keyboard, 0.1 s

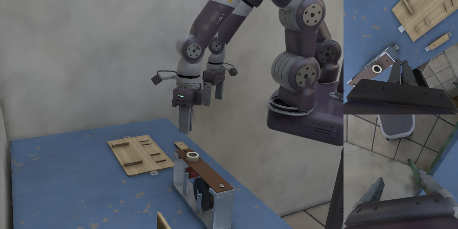R 179 444 1309, 0 100 0, -56 0 -83, 94. L 49 382 876, -1 100 1, 40 0 91, 10. Base. Camera 550, 1 37 93, 100 -3 0

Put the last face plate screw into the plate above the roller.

L> f2 s13 q8 x5
